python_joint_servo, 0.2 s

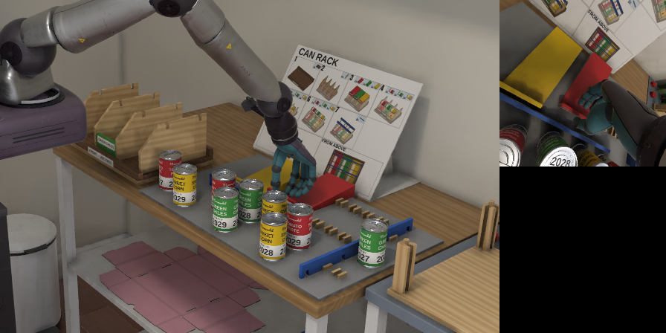R joints 59 65 35 86 -43 23 -9, 527 -271 878, -26 -1 -97, 97 3 -26, 27, tips 15 26 125, 21 67 126, 4 67 125, -13 68 121, -28 70 109. Torso joints 794. Base. Camera -618 -1530 1662, 59 71 -39, 78 -63 4
arm.servo_j([1.026, 1.136, 0.617, 1.505, -0.757, 0.400, -0.163])
arm.gripper.move(0.027)
arm.move_thumb(0.015, 0.026, 0.125)
arm.move_index(0.021, 0.067, 0.126)
arm.move_middle(0.004, 0.067, 0.125)
arm.move_ring(-0.013, 0.068, 0.121)
arm.move_little(-0.028, 0.070, 0.109)
torso.move(0.794)
base.move(0.000, 0.000, 0.000)

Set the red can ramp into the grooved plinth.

arm.servo_j([1.074, 1.150, 0.651, 1.531, -0.766, 0.352, -0.210])
arm.gripper.move(0.026)
arm.move_ring(-0.013, 0.067, 0.122)
arm.move_little(-0.028, 0.071, 0.109)
